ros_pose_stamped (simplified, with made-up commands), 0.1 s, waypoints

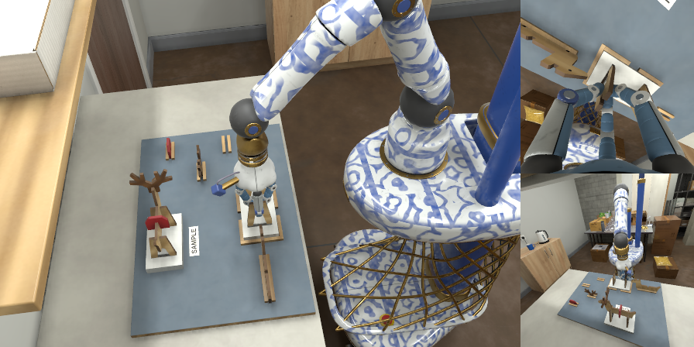R 448 119 943, 0 7 -100, 1 -100 -7, 2, tips 0 -13 147, 6 4 146, -6 4 146. Base. Camera 463 806 1858, -3 -65 -76, -99 10 -6
pose: {position: {x: 0.4478, y: 0.1189, z: 0.9431}, orientation: {x: -0.999, y: -0.005, z: -0.001, w: 0.034}}
gripper: {position: 0.0019}
thumb: {thumb_x: 0.0000, thumb_y: -0.0129, thumb_z: 0.1474}
index: {index_x: 0.0058, index_y: 0.0037, index_z: 0.1460}
middle: {middle_x: -0.0061, middle_y: 0.0036, middle_z: 0.1460}
base: {forward: 0.0000, left: 0.0000, turn_left: 0.000}

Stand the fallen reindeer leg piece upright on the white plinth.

pose: {position: {x: 0.4477, y: 0.1191, z: 0.9340}, orientation: {x: -1.000, y: -0.005, z: -0.003, w: 0.031}}
gripper: {position: 0.0000}
thumb: {thumb_x: 0.0000, thumb_y: 0.0024, thumb_z: 0.1390}
index: {index_x: -0.0042, index_y: -0.0093, index_z: 0.1370}
middle: {middle_x: 0.0019, middle_y: -0.0064, middle_z: 0.1391}
base: {forward: 0.0002, left: -0.0001, turn_left: 0.000}
